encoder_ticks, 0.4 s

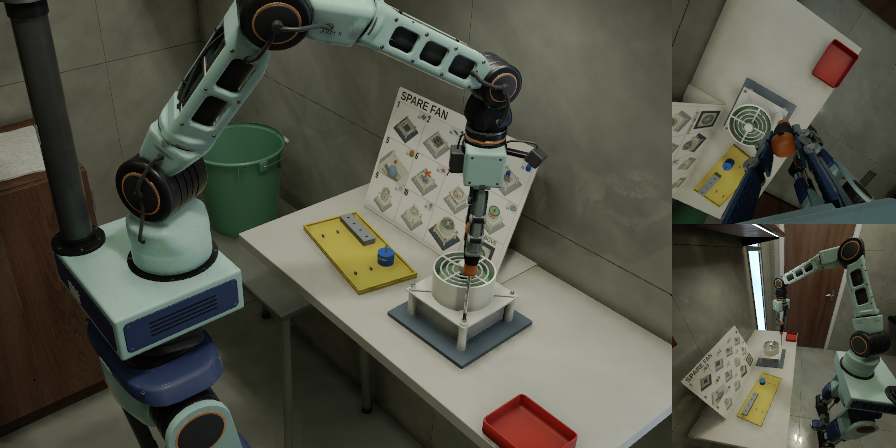R joints 64 31 39 96 -21 62 -156, 441 -290 256, 0 0 -100, -68 -73 0, 31. Torso joints 445. Base. Camera -381 -992 955, 51 67 -54, 80 -61 0
2776,2396,2491,3136,1807,2749,278,31,445,0,0,2048

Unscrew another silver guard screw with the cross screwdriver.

2698,2364,2376,3135,1882,2736,724,0,445,0,0,2048
